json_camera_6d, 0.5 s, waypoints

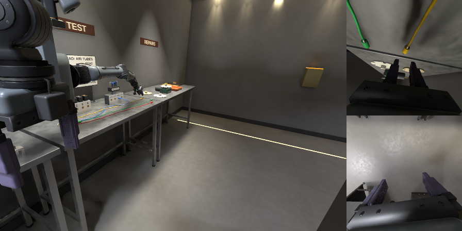R -217 71 264, -7 94 35, 20 -33 92, 94. L -365 -244 1755, 18 45 87, -94 -18 29, 30. Base. Camera 470, 7 -94 -35
{"right": {"position": [-0.217, 0.071, 0.264], "rotation": [-0.977, -0.134, 0.165, 0.201, -0.328, 0.923], "gripper": 0.094}, "left": {"position": [-0.365, -0.244, 1.755], "rotation": [-0.291, 0.872, -0.393, -0.939, -0.183, 0.290], "gripper": 0.030}, "base": [0.000, 0.000, 0.000]}

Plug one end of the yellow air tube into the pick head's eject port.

{"right": {"position": [-0.216, 0.071, 0.264], "rotation": [-0.977, -0.134, 0.165, 0.201, -0.327, 0.923], "gripper": 0.094}, "left": {"position": [-0.365, -0.235, 1.761], "rotation": [-0.355, 0.869, -0.345, -0.896, -0.211, 0.391], "gripper": 0.030}, "base": [0.000, 0.000, 0.000]}
